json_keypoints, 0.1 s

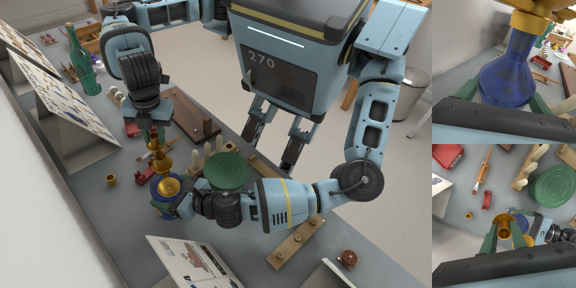R 522 -115 235, -1 1 -100, -50 87 1, 26. L 561 -60 90, 13 -93 -34, -99 -14 1, 89. Base. Camera 831 309 776, -54 -40 -74, -61 79 2
{"right": {"points": [523.3, -116.5, 354.6, 533.5, -135.4, 234.3, 510.4, -95.3, 234.9]}, "left": {"points": [545.5, 51.5, 131.8, 507.3, -67.8, 91.0, 614.9, -52.4, 90.0]}, "base": [0.0, 0.0, 0.000]}

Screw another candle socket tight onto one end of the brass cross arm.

{"right": {"points": [523.2, -116.6, 354.6, 530.0, -132.3, 234.3, 513.9, -98.6, 234.8]}, "left": {"points": [545.4, 51.7, 132.3, 512.0, -66.8, 91.3, 609.6, -52.9, 90.3]}, "base": [0.0, -0.1, 0.000]}
